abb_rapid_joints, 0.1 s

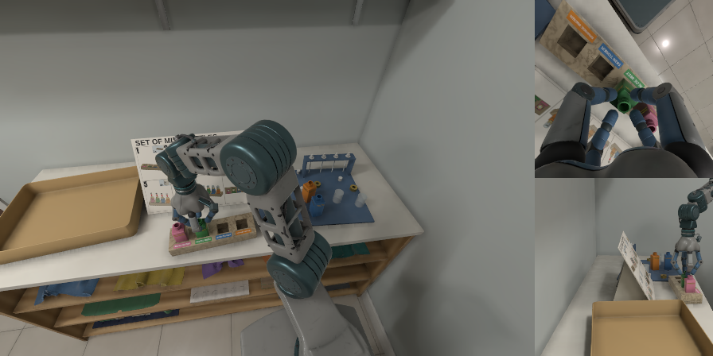R joints -14 -32 15 108 0 57 -48, 474 300 113, 0 1 -100, -7 100 1, 37, tips 0 -29 157, 28 0 157, 0 28 157, -27 0 157. Torso joints 544. Base. Camera 21 149 719, 71 -13 -70, -18 -98 0
MoveAbsJ [-13.9,-31.6,14.9,108.0,-0.5,57.0,-48.1], vmax, fine, tool0;
g_MoveTo 37.2;
Set_thumb [0.0,-28.6,157.4];
Set_index [27.6,0.0,157.1];
Set_middle [0.0,27.6,157.3];
Set_ring [-27.4,0.0,157.2];
Set_torso [543.7];
Set_base [0.0,0.0,0.0];

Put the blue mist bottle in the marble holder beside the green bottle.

g_MoveTo 37.9;
Set_thumb [0.0,-29.4,157.5];
Set_index [29.1,0.0,157.5];
Set_middle [0.0,29.1,157.5];
Set_ring [-29.0,0.0,157.3];
